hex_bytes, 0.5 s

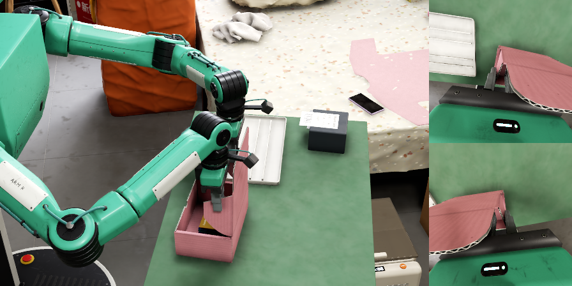R -13 1104 1259, 6 100 -1, -19 0 -98, 20. L 26 1103 1444, 4 100 0, -20 1 -98, 20. Base. Camera 1290, -1 59 80, 100 2 0

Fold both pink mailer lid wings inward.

7FB7FC800800800800FFD800800800800800800FFF800800800
